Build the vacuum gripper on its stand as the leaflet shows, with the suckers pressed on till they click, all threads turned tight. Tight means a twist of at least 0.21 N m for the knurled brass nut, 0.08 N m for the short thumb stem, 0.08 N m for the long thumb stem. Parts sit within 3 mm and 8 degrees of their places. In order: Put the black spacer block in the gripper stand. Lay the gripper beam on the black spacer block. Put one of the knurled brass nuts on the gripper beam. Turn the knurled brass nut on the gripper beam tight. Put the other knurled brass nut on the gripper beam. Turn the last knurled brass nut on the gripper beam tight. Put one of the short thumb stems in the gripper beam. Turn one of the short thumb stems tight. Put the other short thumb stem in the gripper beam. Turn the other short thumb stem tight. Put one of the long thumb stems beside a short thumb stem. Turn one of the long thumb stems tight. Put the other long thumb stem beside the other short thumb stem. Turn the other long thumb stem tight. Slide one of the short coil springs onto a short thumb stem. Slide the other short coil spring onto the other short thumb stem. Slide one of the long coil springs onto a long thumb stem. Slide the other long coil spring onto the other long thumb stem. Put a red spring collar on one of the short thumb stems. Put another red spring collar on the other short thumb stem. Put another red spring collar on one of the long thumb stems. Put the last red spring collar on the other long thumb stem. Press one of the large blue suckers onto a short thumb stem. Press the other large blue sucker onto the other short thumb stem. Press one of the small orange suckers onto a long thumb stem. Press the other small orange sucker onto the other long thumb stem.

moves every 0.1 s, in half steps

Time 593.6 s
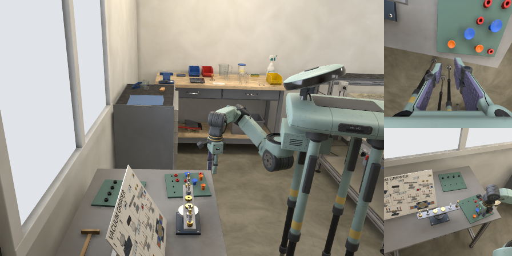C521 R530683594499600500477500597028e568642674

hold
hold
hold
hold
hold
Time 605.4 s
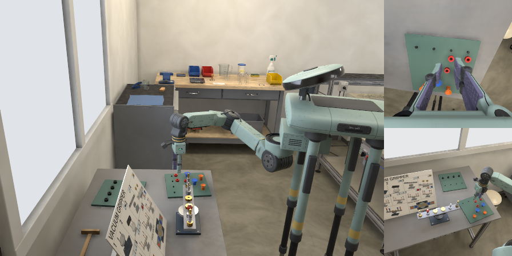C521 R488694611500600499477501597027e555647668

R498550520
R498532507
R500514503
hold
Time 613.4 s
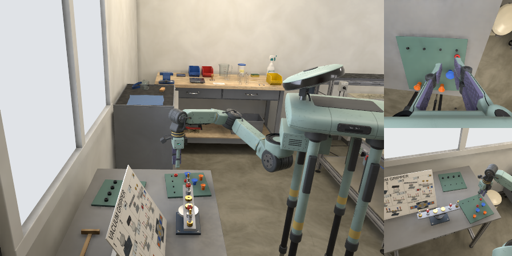C521 R486691619501600499482501598027e557647670

R490560552501502502500
R494546528
R497532512501502502500
R500514503
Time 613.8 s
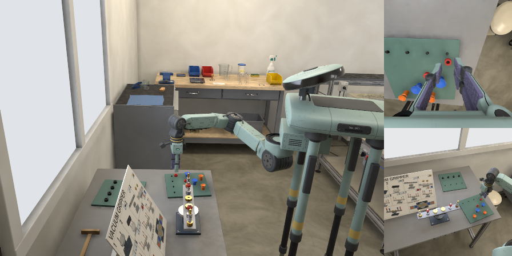C521 R485699625500600500483500599027e560652673

hold
hold
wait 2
R499510498
R499522498
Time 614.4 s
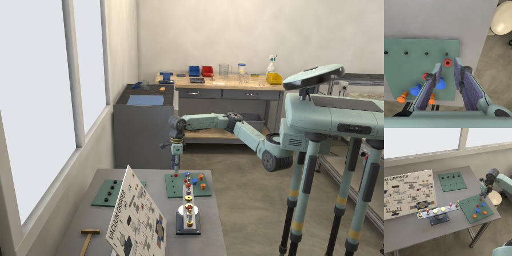C521 R484701625500600500483500599027e560653673

R499532498
R500534500
R501526502
R500516500
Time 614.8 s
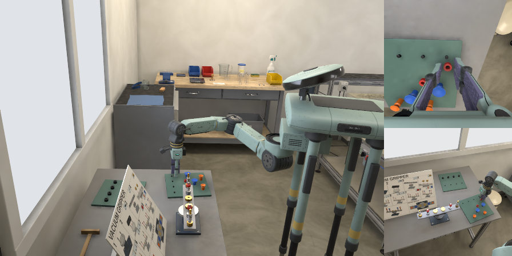C521 R484707625500600500483500599027e560656673

R500508500
hold
hold
R500500500500500500473
hold
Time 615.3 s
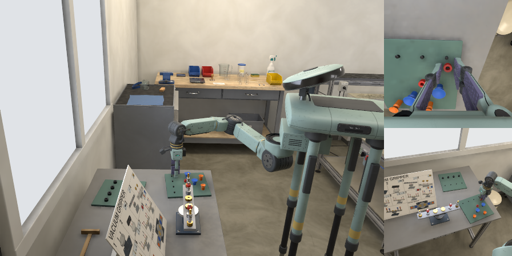C521 R484708625500600500483500599027e560656673

hold
hold
hold
hold
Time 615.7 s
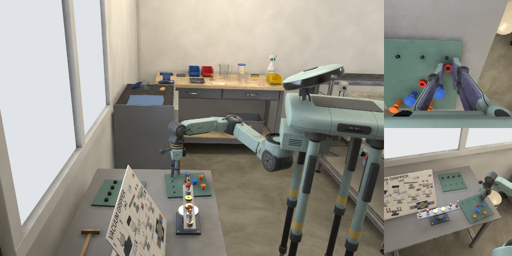C521 R484708625500600500483500599017e560656673

hold
hold
R502486499
R500470497
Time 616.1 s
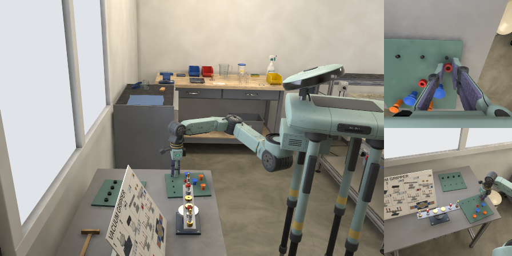C521 R485707625500600500483500599017e560656673

R502446486
R503430469
R508418440
R511418414
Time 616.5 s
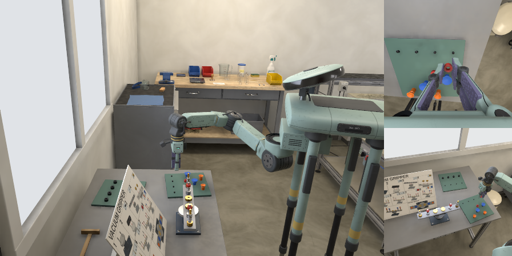C521 R485693618499600500483500599017e558648670

R513424395
R516432385
R516440379
R516446379499500498500e449464436
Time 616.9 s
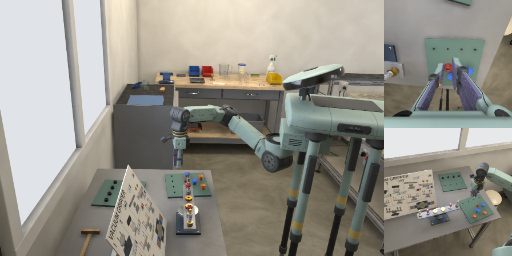C521 R489679595500600501483499599017e549638660

R515450375e445466428
R515456378
R515458375
R517462374
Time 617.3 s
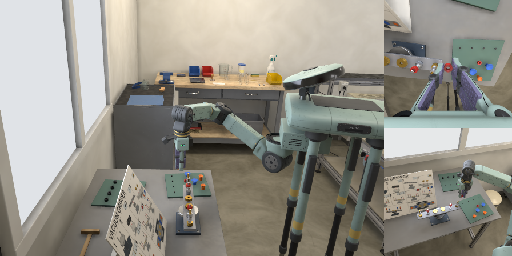C521 R492669569500600500483500599017e538630643

R517466371
R519468370
R517472371
R517474371e464498388
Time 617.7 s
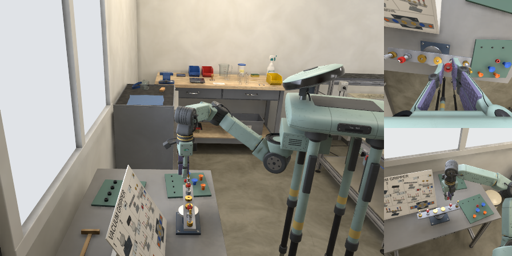C521 R496662542501600501483500599017e531624622

R516478372e464514385
R516484369e476508381
R516488372e490498382
R516494379
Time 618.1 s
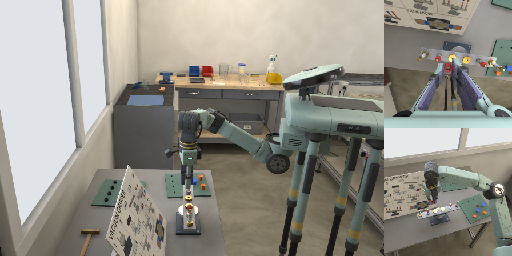C521 R500658515501600501483499599017e526625596

R514506399
R509516424
R504520453
R501518479
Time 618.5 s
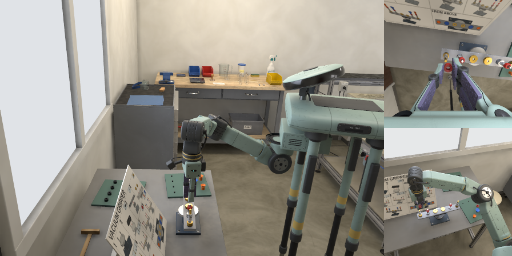C521 R502659499501600501483499599017e526626580

R499512493
hold
R500502500
hold
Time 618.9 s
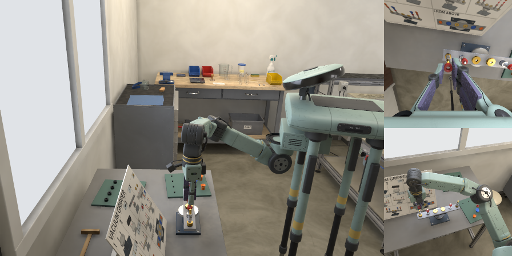C521 R502662497500600500483500599017e526627580

hold
hold
R500520500
R503538500
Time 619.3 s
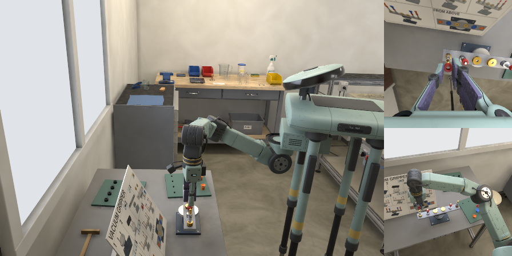C521 R502663497500600500483500599017e526627581

R501544502
R500534500
R500532500
R500530500
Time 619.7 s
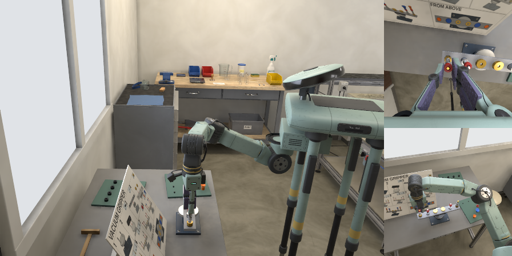C521 R503672497500600500483500599017e524630582

R500520500
hold
hold
hold
R500500500500500500510
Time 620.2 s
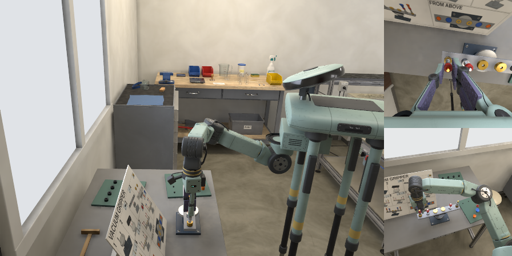C521 R503673497500600500483500599017e523631583

R500500500
hold
hold
hold
